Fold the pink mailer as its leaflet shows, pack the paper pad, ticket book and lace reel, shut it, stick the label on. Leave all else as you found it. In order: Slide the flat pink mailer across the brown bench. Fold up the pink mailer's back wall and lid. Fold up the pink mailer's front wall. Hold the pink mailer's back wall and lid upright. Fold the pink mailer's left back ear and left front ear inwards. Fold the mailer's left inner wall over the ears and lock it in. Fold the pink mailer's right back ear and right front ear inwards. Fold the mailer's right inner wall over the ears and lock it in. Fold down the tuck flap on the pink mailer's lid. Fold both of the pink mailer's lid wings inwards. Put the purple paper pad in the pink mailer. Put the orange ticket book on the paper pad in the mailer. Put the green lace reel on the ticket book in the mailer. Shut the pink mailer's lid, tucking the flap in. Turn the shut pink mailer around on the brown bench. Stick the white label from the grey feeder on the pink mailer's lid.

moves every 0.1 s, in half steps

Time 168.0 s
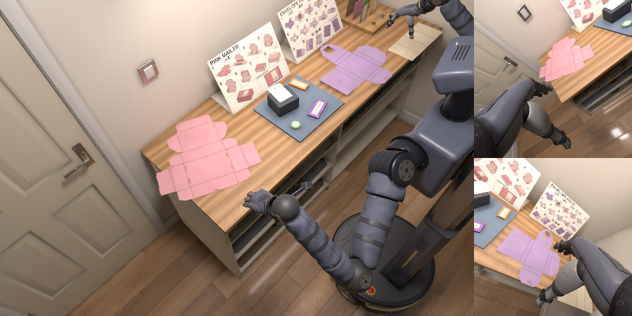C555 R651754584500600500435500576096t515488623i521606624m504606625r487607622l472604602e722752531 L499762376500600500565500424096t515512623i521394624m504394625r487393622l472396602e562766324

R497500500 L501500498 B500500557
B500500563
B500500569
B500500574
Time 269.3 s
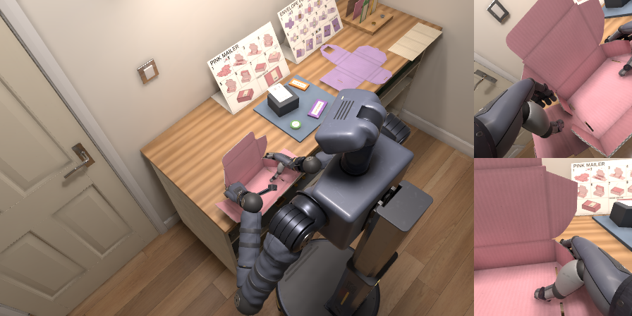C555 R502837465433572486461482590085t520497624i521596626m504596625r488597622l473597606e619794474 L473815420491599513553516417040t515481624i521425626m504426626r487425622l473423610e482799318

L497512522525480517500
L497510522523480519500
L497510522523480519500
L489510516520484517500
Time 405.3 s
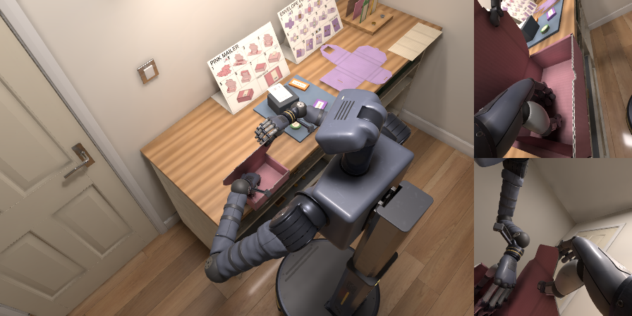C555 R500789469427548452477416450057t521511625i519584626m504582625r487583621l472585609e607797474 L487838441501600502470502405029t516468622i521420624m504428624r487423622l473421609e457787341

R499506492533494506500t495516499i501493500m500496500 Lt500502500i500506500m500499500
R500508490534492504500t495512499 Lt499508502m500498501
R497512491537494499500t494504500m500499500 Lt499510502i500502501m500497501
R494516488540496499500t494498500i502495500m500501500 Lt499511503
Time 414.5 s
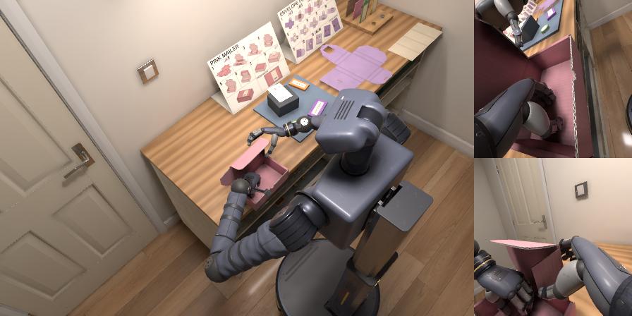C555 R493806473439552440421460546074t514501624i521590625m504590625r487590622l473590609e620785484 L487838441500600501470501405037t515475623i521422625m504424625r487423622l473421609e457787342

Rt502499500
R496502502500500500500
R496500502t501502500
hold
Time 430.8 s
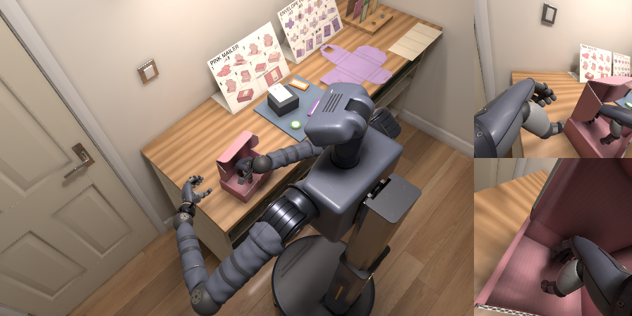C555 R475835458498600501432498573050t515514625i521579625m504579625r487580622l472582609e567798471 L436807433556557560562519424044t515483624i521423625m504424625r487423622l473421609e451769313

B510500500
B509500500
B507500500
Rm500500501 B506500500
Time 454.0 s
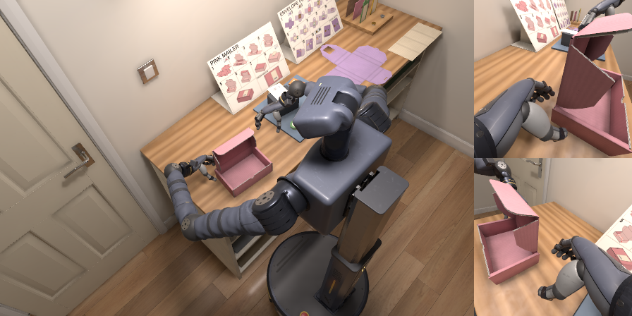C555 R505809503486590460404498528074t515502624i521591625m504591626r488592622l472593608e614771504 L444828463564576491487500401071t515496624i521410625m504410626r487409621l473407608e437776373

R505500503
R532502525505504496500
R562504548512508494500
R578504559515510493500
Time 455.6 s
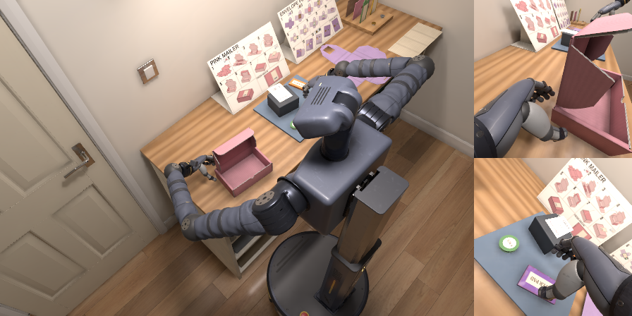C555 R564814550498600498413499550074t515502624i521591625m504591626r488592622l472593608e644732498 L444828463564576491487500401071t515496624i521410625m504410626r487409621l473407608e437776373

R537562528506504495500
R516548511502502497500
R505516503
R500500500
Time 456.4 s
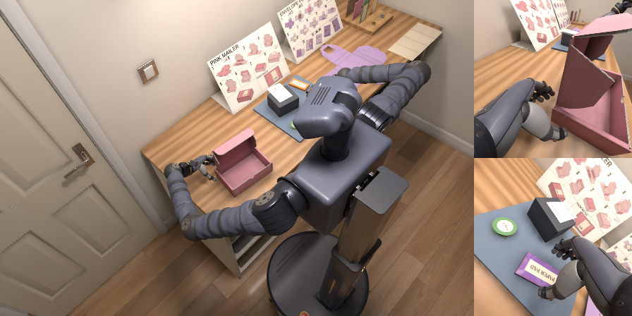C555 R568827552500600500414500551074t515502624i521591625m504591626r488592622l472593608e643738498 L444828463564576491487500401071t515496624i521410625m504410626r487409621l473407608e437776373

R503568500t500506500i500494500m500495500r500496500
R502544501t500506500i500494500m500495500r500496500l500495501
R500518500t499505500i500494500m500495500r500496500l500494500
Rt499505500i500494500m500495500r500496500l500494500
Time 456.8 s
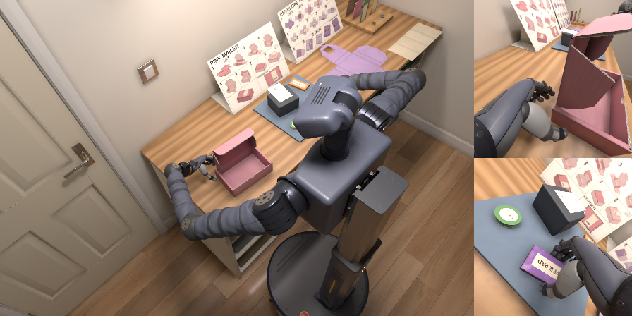C555 R568835552500600500414500551059t515510624i521583625m504585625r488586622l472584609e641747498 L444828463564576491487500401071t515496624i521410625m504410626r487409621l473407608e437776373

R501500498t500505500i500495500m500495500r500496500l500495500
Rt500499500i500500501m500495500r500495500l500495500
Rt500499500m500495500r500495500l500495500
Rt500502500i500499500m500500499r500493500l500497500
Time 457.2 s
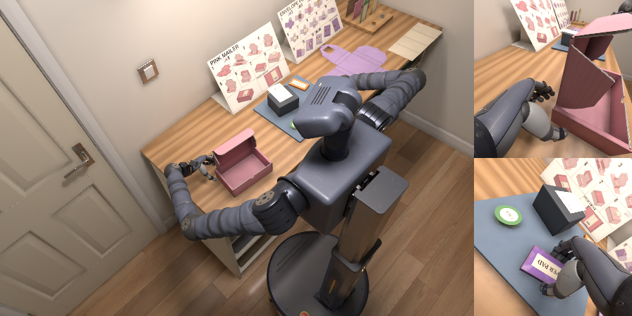C555 R568835552500600500414500551057t515509624i521582626m504580626r488580622l472578609e641746498 L444828463564576491487500401071t515496624i521410625m504410626r487409621l473407608e437776373

Rt500509500i500496499m500500499
R500498500t501515499i500493499m500499499r500499499
R500488500t501516499i500493500m500496500r500497499
R500474500r500497499
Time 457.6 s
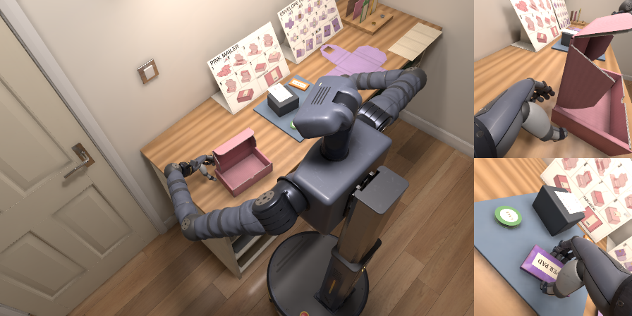C555 R568834552500600500414500551054t516512624i521581626m504581625r488580622l472578609e642746498 L444828463564576491487500401071t515496624i521410625m504410626r487409621l473407608e437776373

R500450500t500515498i500491499m500495499l500499500
R498430499m500495499
R499420502
R500426500
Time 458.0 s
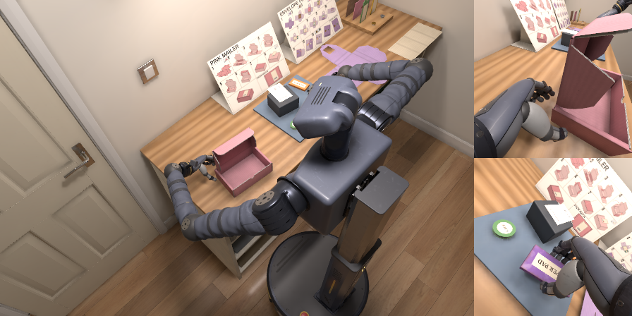C555 R568819553500600500414500551053t516512624i521580625m504580625r488579621l472577609e644735498 L444828463564576491486500401071t515496624i521410625m504410626r487409621l473407608e437776373

R500454500
R498484499
hold
hold
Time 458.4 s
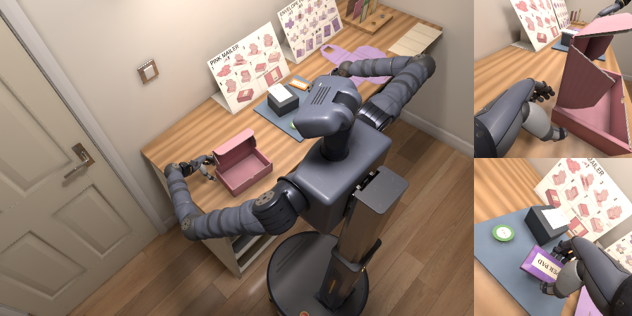C555 R568816552500600500414500551053t516512624i521580625m504580625r488579621l472577609e644731497 L444828463564576491487500401071t515496624i521410625m504410626r487409621l473407608e437776373

R483482471500504500500
R466466440500508500500
R452476415500512500500t499515498
R444494405500514500500
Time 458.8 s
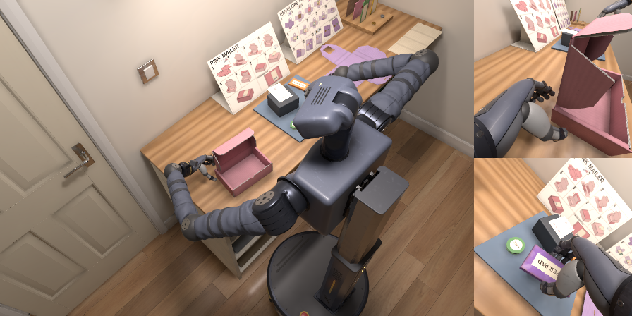C555 R560811539500600500417500556053t515512624i521580625m504580625r488579621l472577609e645725497 L444828463564576491486500401071t515496624i521410625m504410626r487409621l473407608e437776373

R443504404500516500500
R443504407500516500500
R442504406499516502500
R442504406499516502500
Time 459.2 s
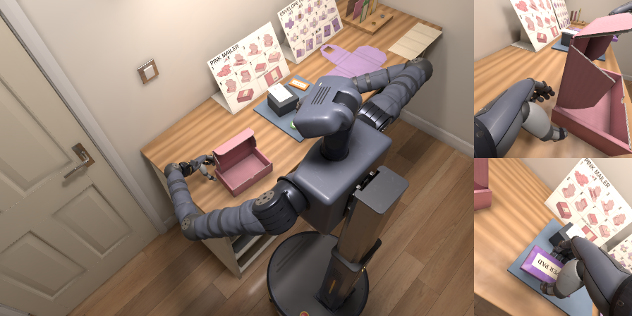C555 R548812518500600500424500565053t515511624i521580625m504580625r488579621l472577609e644735498 L444828463564576491486500401071t515496624i521410625m504410626r487409621l473407608e437776373

R443504404500516500500e467604509
R443504404500514500500e451618504
R442504406500514500500e435630499
R444506405498516499500e419636490
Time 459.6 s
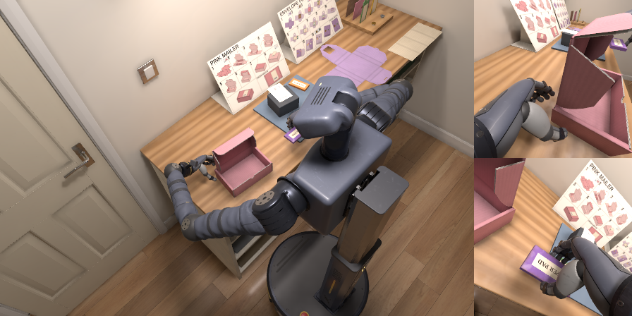C555 R535813498499600500432500574053t515511624i521580625m504580625r488579621l472577609e634760499 L444828463564576491486500401071t515496624i521410625m504410626r487409621l473407608e437776373

R444504402500516500500e402632480
R441504403501514498500
R434504410501510498500
R426506417498508499500
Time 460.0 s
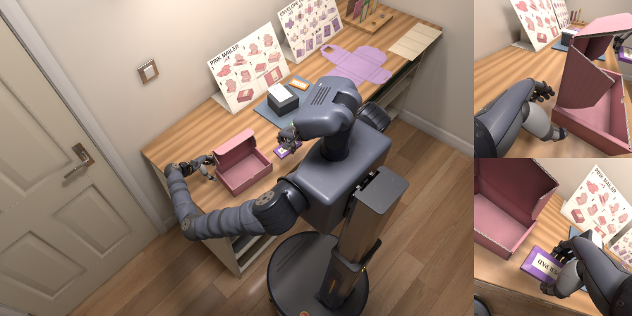C555 R522814478499600500440500580053t515511624i521580625m504580625r488579621l472577609e611787492 L444828463564576491487500401071t515496624i521410625m504410626r487409621l473407608e437776373

R419506424
R413506429e375548459
R410504433e379532460
R409504434e386524454
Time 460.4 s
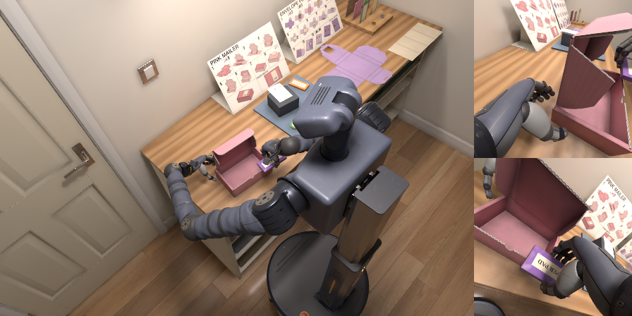C555 R503815463500600500441500580053t515511624i521580625m504580625r488579621l472577609e584799483 L444828463564576491487500401071t515496624i521410625m504410626r487409621l473407608e437776373

R409506434e393516450
R409506439e402506451
R408506468
R409510505
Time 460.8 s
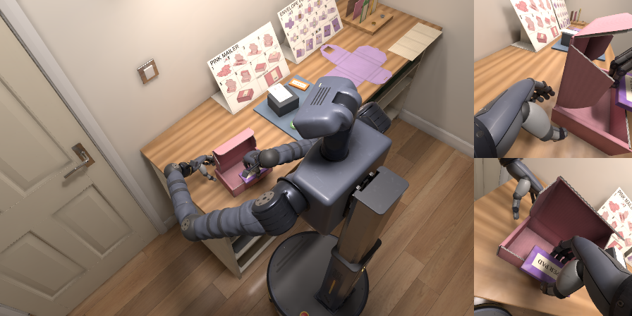C555 R483817453500600500441500580053t515511624i521580625m504580625r488579621l472577609e563800473 L444828463564576491487500401071t515496624i521410625m504410626r487409621l473407608e437776373

R423524541
R439540563
R467568550t498516498e511498512
R488588524e525508503
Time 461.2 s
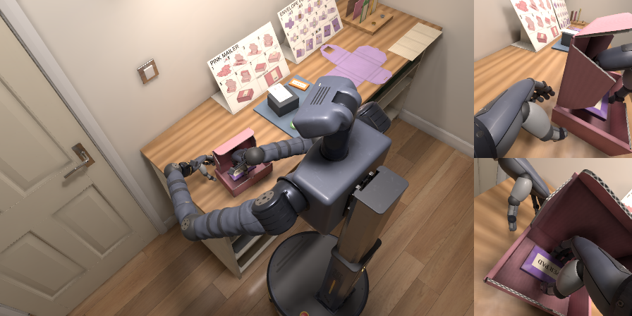C555 R472828462501600499441501580053t514512624i521580625m504580625r488579621l472577609e558798474 L444828464564576491487500401071t515496624i521410625m504410626r487409621l473407608e437776373

R500578507
R502550504502500501500t500512499i500494499m501497499r500498500
R503524502t500504500i500498500m500499500r500499500
R502508501t500499500i500501500m500501500r500501500l500501500
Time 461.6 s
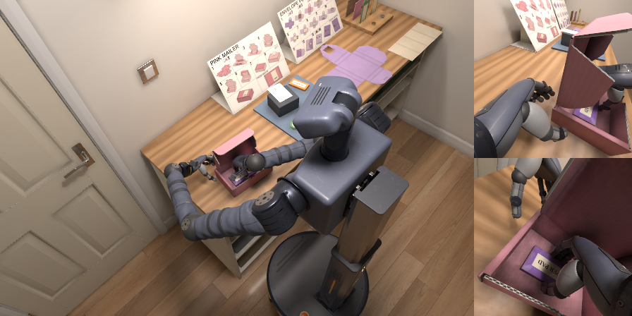C555 R472837463500600500440500580055t514511624i521580625m504580625r487580622l472577609e562800473 L444828463564576491487500401071t515496624i521410625m504410626r487409621l473407608e437776373

Rt500498500i500502500m500502500r500502500l500503500
Rt500497500i500503500m500503500r500503500l500504500
Rt500496500i500504500m500504500r500504500l500505500
Ri500505500m500505500r500506500l501508500
Rt501498500
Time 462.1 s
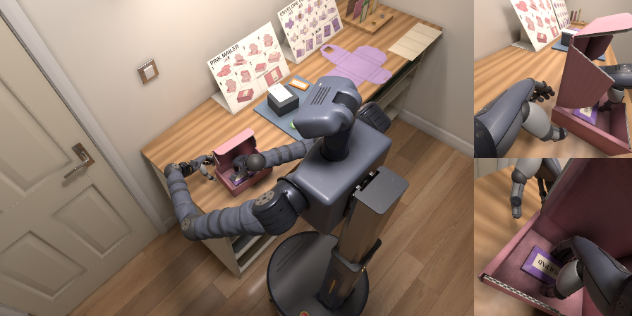C555 R472837463500600500440500580064t514506624i521585625m504585625r487585622l472584609e562800473 L444828463564576491487500401071t515496624i521410625m504410626r487409621l473407608e437776373

Rt501500500
hold
Rl500501500
hold
Rl499502500
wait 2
R502454497
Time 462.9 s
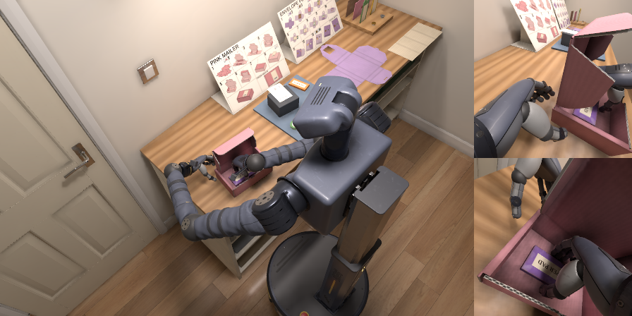C555 R472837463500600500440500580066t515506624i521587625m504587625r487588622l472590609e562800473 L444828463564576491487500401071t515496624i521410625m504410626r487409621l473407608e437776373

R509410491
R526402474e484490509
R549424458e498498503
R574452457e523508502
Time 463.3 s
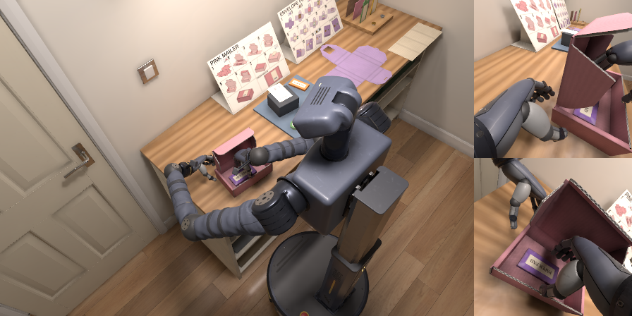C555 R477819458499600500440500580066t515506624i521587625m504587625r487588622l472590609e560799474 L444828463564576491487500401071t515496624i521410625m504410626r487409621l473407608e437776373

R594474470
R600488507
R597496543
R595498564e604488550
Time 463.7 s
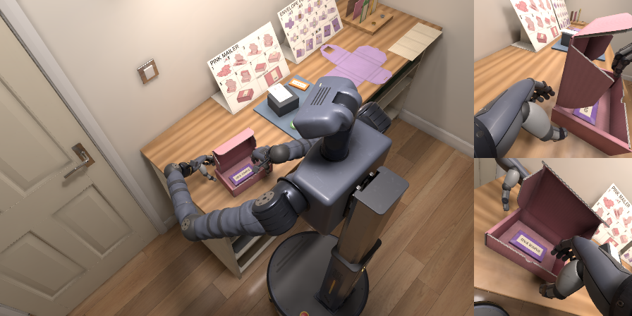C555 R497815458499600500440499580066t515506624i521587625m504587625r487588622l472590609e574801478 L444828463564576491487500401071t515496624i521410625m504410626r487409621l473407608e437776373

R592498567e610476552
R590498567e616466547
R588498569500502500500e621456540
R578496577500508500500e612448535
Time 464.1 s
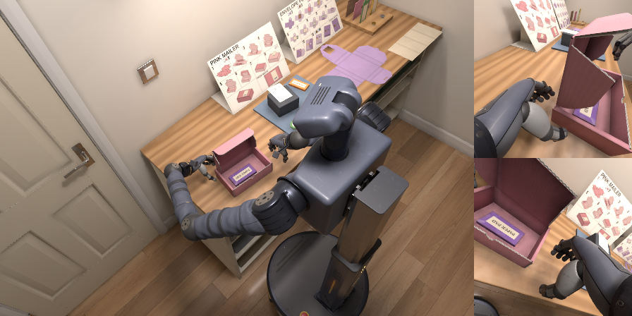C555 R517815473500600500441500581066t515506624i521587625m504587625r487588622l472590609e600794489 L444828463564576491487500401071t515496624i521410625m504410626r487409621l473407608e437776373

R565496589500516500500e596444530
R547498601500524503500e573448524
R533500606500530503500e552456519
R527498609500534503500e537462516
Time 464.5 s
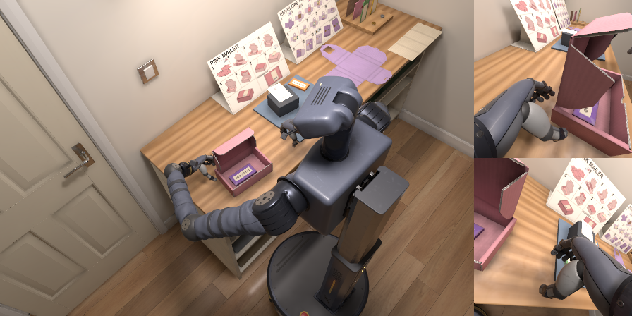C555 R528814494498600500455499589066t515506624i521587625m504587625r487588622l472590609e617783494 L444828463564576491487500401071t515496624i521410625m504410626r487409621l473407608e437776373

R527498609499534504500
R527498609501534506500
R527498609502534504500
R525498608500534503500
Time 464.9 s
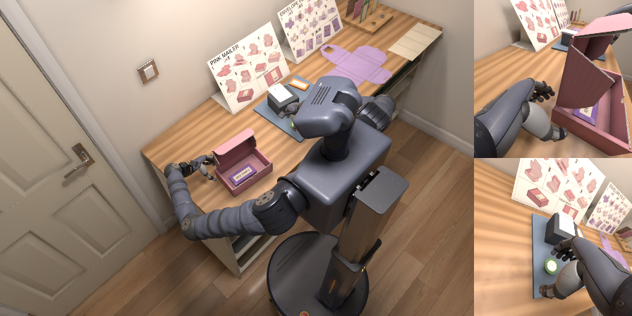C555 R533814518495600501479498598066t515506624i521587625m504587625r487588622l472590609e622776496 L444828463564576491487500401071t515496624i521410625m504410626r487409621l473407608e437776373

R525496608500534503500
R527496609502534504500e495486514
R527498609502534504500
R527498609502534504500
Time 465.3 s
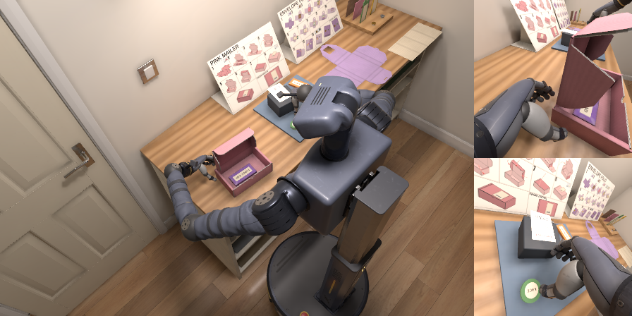C555 R539814541493600502504498600066t515506624i521587625m504587625r487588622l472590609e621774499 L444828463564576491487500401071t515496624i521410625m504410626r487409621l473407608e437776373

R525498608500534503500
R525498608500532503500
R525498608501532506500
R525498608502534504500
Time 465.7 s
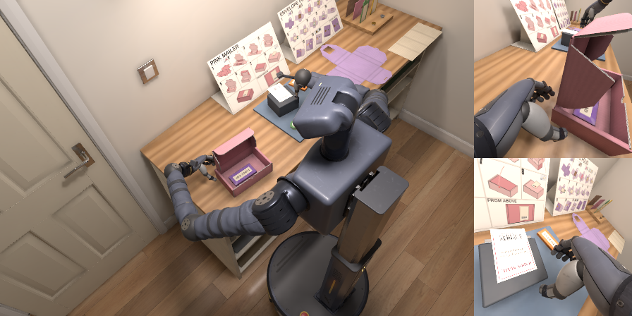C555 R544813565490599504529499596066t515506624i521587625m504587625r487588622l472590609e614774502 L444828463564576491487500401071t515496624i521410625m504410626r487409621l473407608e437776373

R525498608502534504500
R525500608502534504500e440488526
R524506605500532503500
R519532584502526501500
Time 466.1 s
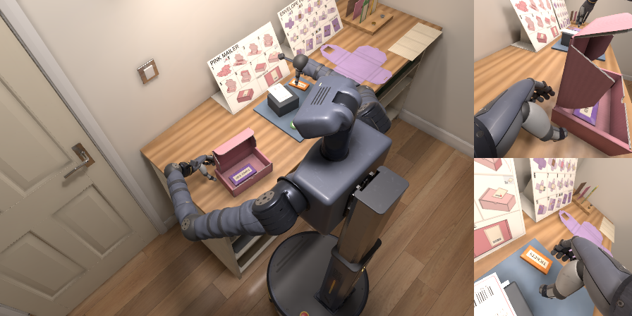C555 R550814588489599506552501586066t515506624i521587625m504587625r487588622l472590609e601772507 L444828463564576491487500401071t515496624i521410625m504410626r487409621l473407608e437776373

R512558557502518501500
R505546528
R500516507503502500500
hold
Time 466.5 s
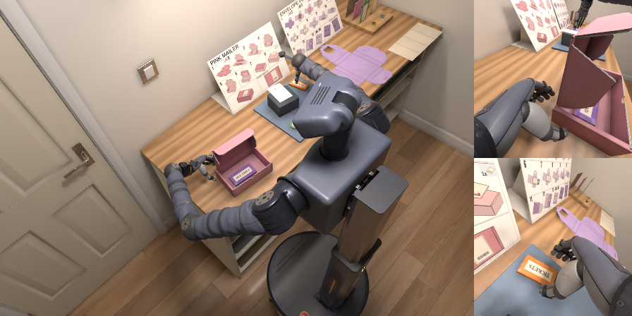C555 R551822596488599507559501581066t515506624i521587625m504587625r487588622l472590609e593773508 L444828463564576491487500401071t515496624i521410625m504410626r487409621l473407608e437776373

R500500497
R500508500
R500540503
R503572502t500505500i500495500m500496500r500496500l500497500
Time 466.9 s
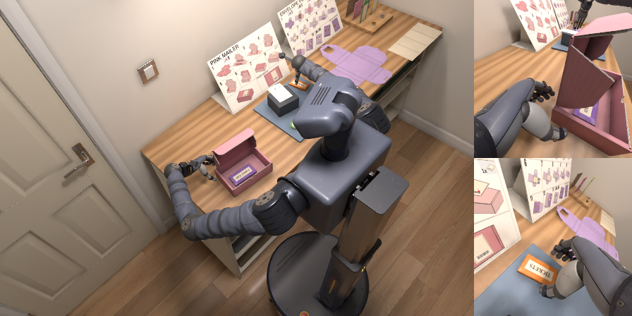C555 R551825596489599508558500581066t515506624i521587625m504587625r487588622l472590609e592774508 L444828463564576491487500401071t515496624i521410625m504410626r487409621l473407608e437776373

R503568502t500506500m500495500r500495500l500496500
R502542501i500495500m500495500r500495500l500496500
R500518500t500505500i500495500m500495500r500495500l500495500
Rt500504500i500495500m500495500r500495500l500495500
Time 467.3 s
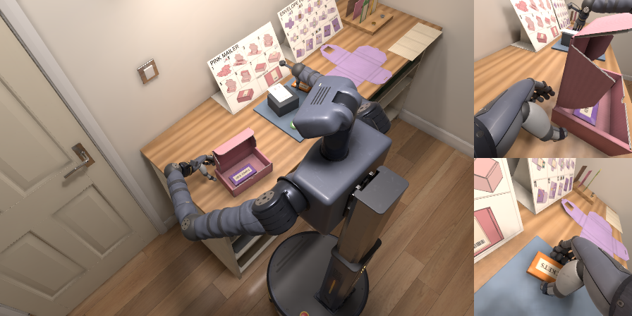C555 R552835597489599508558500581054t515512624i521581625m504582625r487582622l472584609e589776506 L444828463564576491487500401071t515496624i521410625m504410626r487409621l473407608e437776373

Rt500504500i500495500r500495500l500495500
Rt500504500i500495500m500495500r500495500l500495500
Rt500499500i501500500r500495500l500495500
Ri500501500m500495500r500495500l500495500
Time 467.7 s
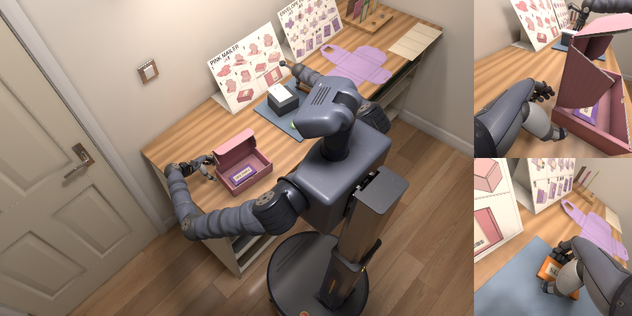C555 R552835597489599508558500581050t515514624i521577625m504580625r487575622l473577609e589776506 L444828463564576491487500401071t515496624i521410625m504410626r487409621l473407608e437776373

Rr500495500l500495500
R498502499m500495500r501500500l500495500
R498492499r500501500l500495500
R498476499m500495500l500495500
